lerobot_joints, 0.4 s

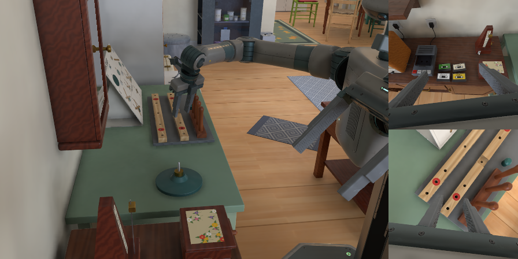R joints 84 46 -80 102 -112 104 101, 656 -336 121, 19 -29 -94, -75 -66 5, 50. L joints 62 112 -14 139 100 -87 -124, 360 499 408, 65 20 -73, 31 -95 2, 128. Torso joints 581. Base. Camera 555 1034 743, 3 -89 -46, -100 -4 1
{"right_j1.pos": 84.1, "right_j2.pos": 45.5, "right_j3.pos": -80.0, "right_j4.pos": 102.3, "right_j5.pos": -111.9, "right_j6.pos": 103.8, "right_j7.pos": 101.0, "right_grip.pos": 39, "left_j1.pos": 62.1, "left_j2.pos": 111.6, "left_j3.pos": -14.2, "left_j4.pos": 138.9, "left_j5.pos": 100.3, "left_j6.pos": -87.2, "left_j7.pos": -123.8, "left_grip.pos": 100, "t1.pos": 580.7, "forward.pos": 0.0, "left.pos": 0.0, "turn_left.pos": 0.0}

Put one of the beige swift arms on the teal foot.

{"right_j1.pos": 82.8, "right_j2.pos": 48.6, "right_j3.pos": -78.8, "right_j4.pos": 88.6, "right_j5.pos": -111.9, "right_j6.pos": 104.2, "right_j7.pos": 104.6, "right_grip.pos": 41, "left_j1.pos": 62.1, "left_j2.pos": 111.6, "left_j3.pos": -14.2, "left_j4.pos": 138.9, "left_j5.pos": 100.3, "left_j6.pos": -87.2, "left_j7.pos": -123.8, "left_grip.pos": 100, "t1.pos": 580.7, "forward.pos": 0.0, "left.pos": -0.2, "turn_left.pos": 0.0}
